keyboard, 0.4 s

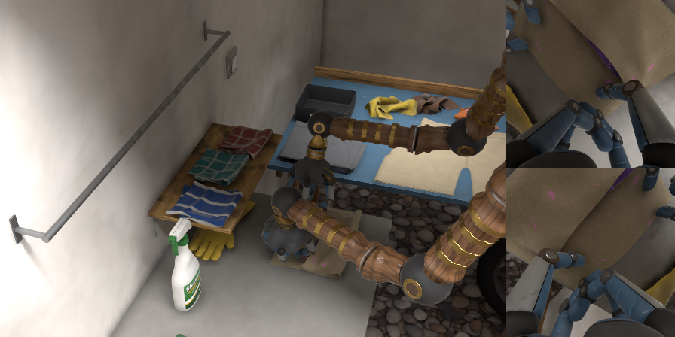R 149 1275 1520, -15 95 -27, -94 -6 33, 40, tips 0 -27 175, -26 0 109, 0 33 179, 16 0 140. L 86 1276 1337, 4 94 35, 94 8 -33, 39, tips 0 27 175, -27 0 110, 0 -32 179, 15 0 140. Base. Camera 2206, -1 59 81, 100 1 0

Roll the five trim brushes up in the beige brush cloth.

R> f3 s1 x1 L> f4 w1
